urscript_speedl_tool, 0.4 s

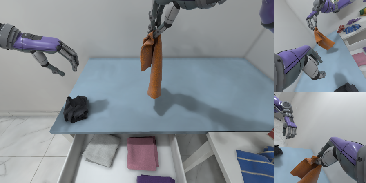R 49 123 374, -29 91 30, -64 -42 64, 1, tips 17 35 125, 21 52 126, 4 51 126, -13 47 121. L -242 236 333, 24 97 9, -91 26 -33, 31, tips 15 -24 124, 21 -70 125, 4 -70 125, -12 -70 122. Base. Head 0 46. Camera 1279, 0 72 70, 100 0 0

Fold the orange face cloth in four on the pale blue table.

speedl(in_tool([0.000, 0.000, 0.000, 0.00, 0.00, 0.00]), a=5) # right
rq_move(255) # right
set_thumb([0.000, 0.000, 0.000]) # right
set_index([0.000, 0.000, 0.000]) # right
set_middle([0.000, 0.000, 0.000]) # right
set_ring([0.000, 0.000, 0.000]) # right
speedl(in_tool([0.000, 0.000, 0.000, 0.00, 0.00, 0.00]), a=5) # left
rq_move(174) # left
set_thumb([0.000, 0.000, 0.000]) # left
set_index([0.000, 0.000, 0.000]) # left
set_middle([0.000, 0.000, 0.000]) # left
set_ring([0.000, 0.000, 0.000]) # left
set_base([0.000, 0.000, 0.000])
set_head([0.00, 0.00])
